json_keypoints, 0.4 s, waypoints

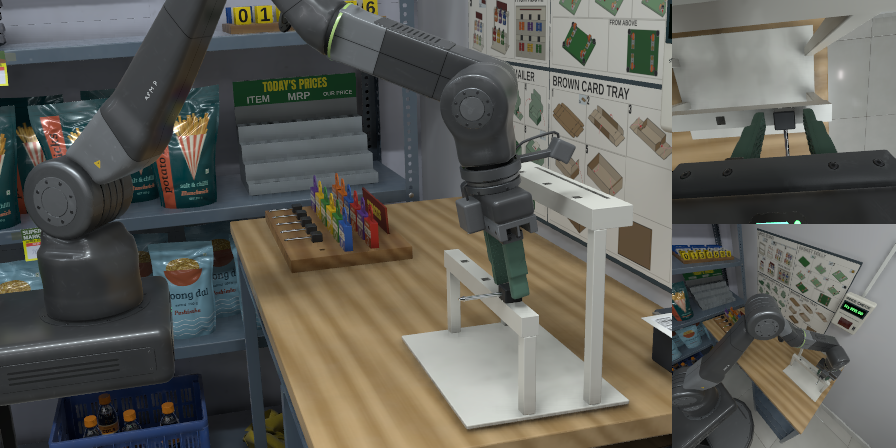R 585 -364 160, 17 1 -98, 0 -100 -1, 42. Base. Camera 200 -1248 504, 19 95 -27, 98 -21 -6
{"arm": {"points": [563.8, -365.2, 278.5, 584.8, -333.4, 160.6, 584.6, -395.4, 160.1]}, "base": [0.0, 0.0, 0.000]}

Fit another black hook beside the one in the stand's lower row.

{"arm": {"points": [563.0, -322.7, 308.6, 583.4, -292.2, 190.2, 583.1, -354.1, 190.4]}}
